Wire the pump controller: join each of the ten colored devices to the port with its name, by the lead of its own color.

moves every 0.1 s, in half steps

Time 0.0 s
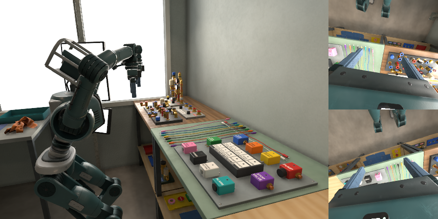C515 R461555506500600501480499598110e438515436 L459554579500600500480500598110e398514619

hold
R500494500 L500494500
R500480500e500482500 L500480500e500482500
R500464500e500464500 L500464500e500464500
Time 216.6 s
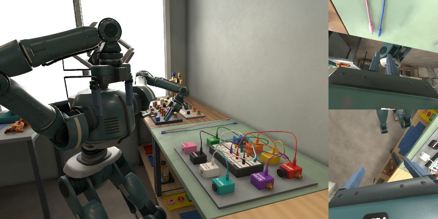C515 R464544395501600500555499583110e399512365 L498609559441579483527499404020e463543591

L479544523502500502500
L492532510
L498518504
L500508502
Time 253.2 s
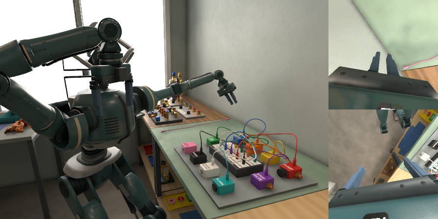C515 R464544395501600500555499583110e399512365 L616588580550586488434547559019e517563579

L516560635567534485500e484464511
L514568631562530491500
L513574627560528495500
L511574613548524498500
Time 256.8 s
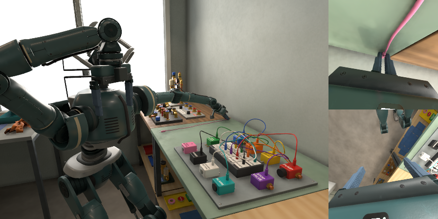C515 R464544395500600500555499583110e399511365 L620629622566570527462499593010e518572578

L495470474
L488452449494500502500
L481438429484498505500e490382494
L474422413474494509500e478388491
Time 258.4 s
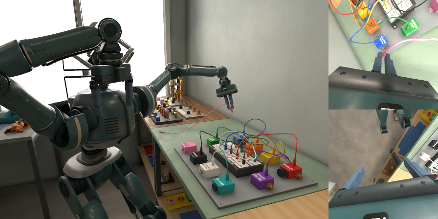C515 R464544395501600500555499583110e399512365 L594584527513589456416534543010e513532573

L462482360466486541500e539532486
L462488362470486539500e539524480
L463502370474488539500e539528478
L469542393476490535500e539542482
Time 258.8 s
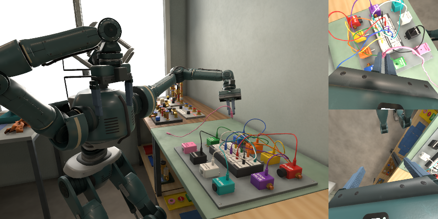C515 R464544395501600500555499583110e399512365 L585584498492579440405514530010e522537568

L477580419481490531500e537552486
L490590458485492523500e528556493
L498584490489496514500e518544497
L504564504494498506500e508526498
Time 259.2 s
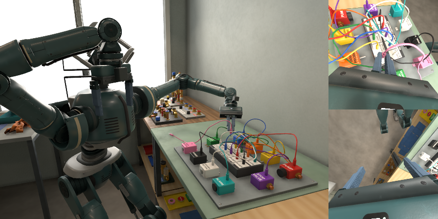C515 R465544395501600500555499583110e399512365 L582602489483572433403501525010e529548565

L504542502
L502522502
L502510502
L500504502
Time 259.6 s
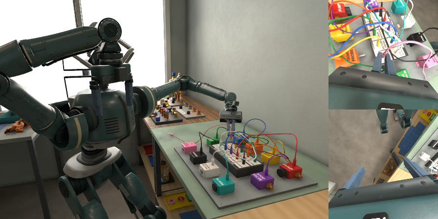C515 R464544395501600500555499583110e399512365 L583608490483571432403501525010e530549565

hold
hold
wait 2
L498506494500502500500
L497512488502504500500
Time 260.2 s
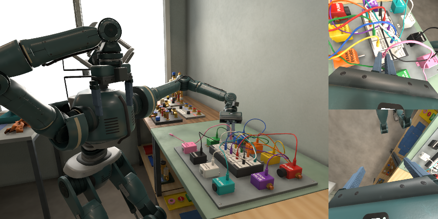C515 R464544395501600500555499583110e399512365 L582609489482571432403501526010e530549565

L496512490
L498512496
L500514500
L502516502
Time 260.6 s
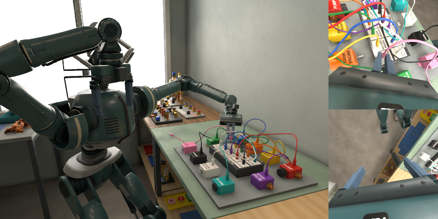C515 R464544395501600500555499583110e399512365 L582612488482572433404500527010e531549563

L500518500
L500522500
L502522500
L500524500
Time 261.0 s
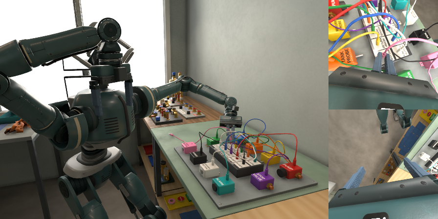C515 R464544395501600500555499583110e400512365 L582615488482571432404501527010e532550563

L500530500
L500532500
hold
hold
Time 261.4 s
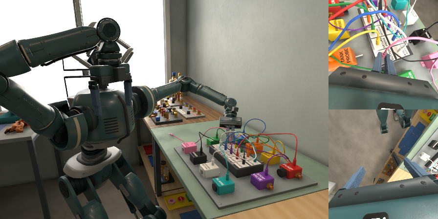C515 R464544395501600500555499583110e399512365 L582615488482570431404501527010e532551562

hold
L500514500504500500500
L500500500502500500500
L500496498500500500500
hold
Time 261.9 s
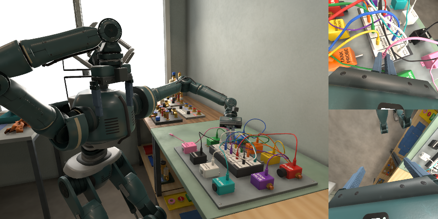C515 R465544395500600500555499583110e399512365 L582615488481570431404501527010e531551563

hold
hold
hold
L500500500500500500500
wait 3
L500500500500500500510
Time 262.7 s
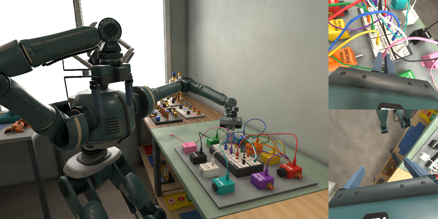C515 R464544395500600500555499583110e399512365 L582615488482571432404501527010e532551563

L500500500500500500509
hold
hold
L500500502
L502490510
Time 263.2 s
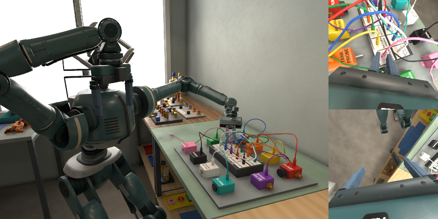C515 R464544395500600500555499583110e399512365 L582615488482571432404501527019e531551563

L505474520498500500500
L507450530498506494500
L507426534501516486500
L503406528501540468500
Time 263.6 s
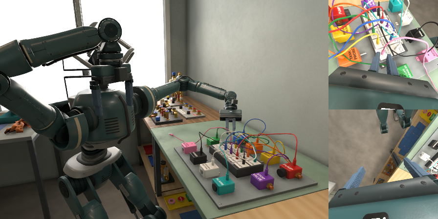C515 R464544395500600500555499583110e399512365 L583604494482571432406506532019e528550566

L499398520500564450500
L491400514498578442500
L483408513498582442500
L469426519496586444500
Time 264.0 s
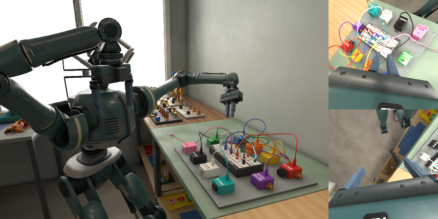C515 R464544395500600500555499583110e399512365 L582583498478579443446539575019e528543565

L453446528496588448500
L442468536494590452500
L436486539494592454500
L434500539494594458500
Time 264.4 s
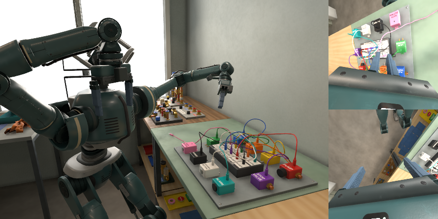C515 R464544395500600500555499583110e400512365 L572574504475586455512549586019e523546571

L434510537494596462500
L434516537491598466500
L436518537491598470500
L455514526493570482500
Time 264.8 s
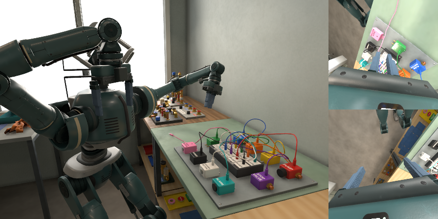C515 R464544395500600500555499583110e400512365 L556577514472592472583538541019e519555577

L477508513496536492500
L490504506498518496500
L492502504500514498500
L492504506500514498500
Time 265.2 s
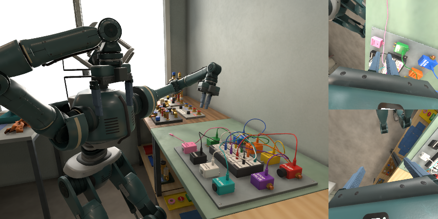C515 R464544395500600500555499583110e399512365 L553578516471593475591535524019e518558578

L492504506498514498500
L492504506498512498500
L492504506498512498500
L492502506498514498500
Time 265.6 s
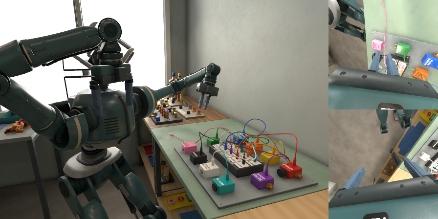C515 R464544395500600500555499583110e399512365 L551579518470593478593533514019e518559578

L492502506498514498500
L492504504498514496500
L492504504498514496500
L492502504500512498500
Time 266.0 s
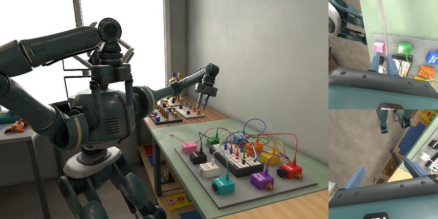C515 R464544395501600500555499583110e399512365 L549579519470593480595531502019e517561579

L492502504500514498500e498502500
L492504504498514496500e498506502
L490504506498516496500
Re498498498 L488506507498520498500e498492502
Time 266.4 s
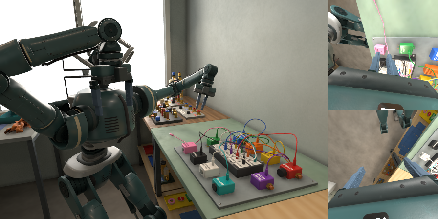C515 R464543395500600500555499583110e399510365 L547580520470594482595529491019e517561579

Re502512504 L488508507498522498500e475460513
Re502514508 L486506509496526498500e469444515
Re500508508 L481502513496532496500e461426518
Re500508508 L479506515496534496500e455416518
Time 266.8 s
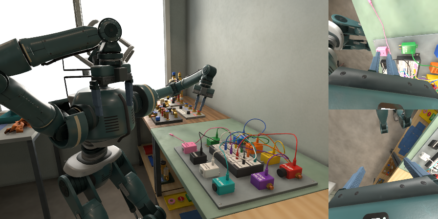C515 R464544395501600500555499583110e400511364 L545582520470594484594527479019e515562580

Re500508508 L481506515498532496500e453404518
Re500508508 L488504511500526498500e453392514
Re500508508 L489502512502522500500e449376512
Re500508508 L481506519502536500500e435350511
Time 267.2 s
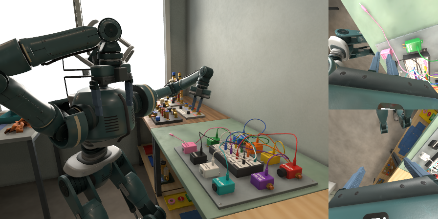C515 R464544395501600500555499583110e400511364 L541584522471595486589522459019e512563582

Re500508508 L462518536498568498500e423346519
Re500508508 L450530552496594498500
Re500508508 L445532562498606502500
Re500508508 L445532566504608508500
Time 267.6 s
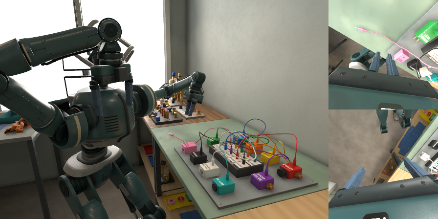C515 R464544395501600500555499583110e400511364 L532593530473596492550507414019e501568588

Re500508508 L447530570509608514500
Re500508508 L447530576513610521500
Re500508508 L444530584515608527500
Re500508508 L444528586521598531500
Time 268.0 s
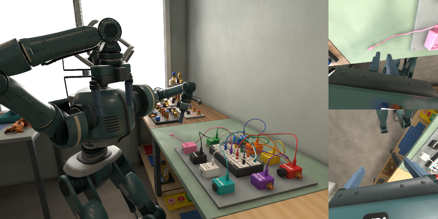C515 R464544395501600500555499583110e400511364 L522607541477597503476497403019e485576592

Re500508508 L443524576527576533500
Re500508508 L447514558531548533500
Re500508508 L460502540531524531500
Re500508508 L471492527
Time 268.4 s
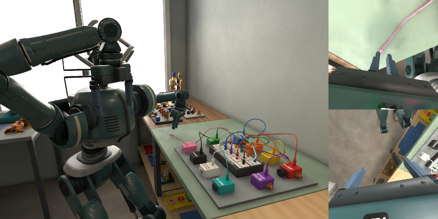C515 R464544395501600500555499583110e400511364 L515618550478597511443497418019e472581592

Re500508508 L475490525
Re500508508 L481478521
Re500508508 L485472517
Re500508508
Re500508508
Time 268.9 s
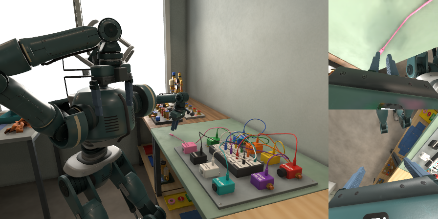C515 R464544395501600500555499583110e399511365 L513620550476596514442497418019e471581592

Re500508508
Re500508506
Re500508506
Re500508508
Re500508508
Re500508508
L500500500500500500500
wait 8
L500512500
L500522500e494512498
L500522500e496512496
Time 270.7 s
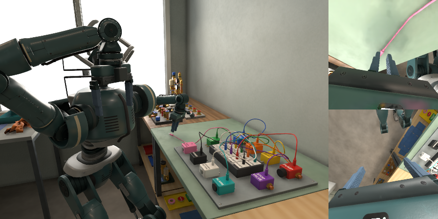C515 R464544395501600500555499583110e400511365 L513623550476596514442497418019e471582592

L500516500
hold
hold
hold
R500498500 L500500500
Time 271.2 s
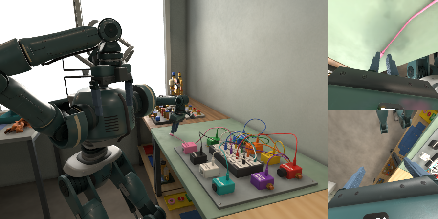C515 R464544395501600500555499583110e400511365 L513625550476596514442497418019e470583592

R500492500e500494500 L500502500e500494500
R500486500e500484500 Le498488500
R500478500e500476500 Le496480498
R500472500e500472500 Le496474498
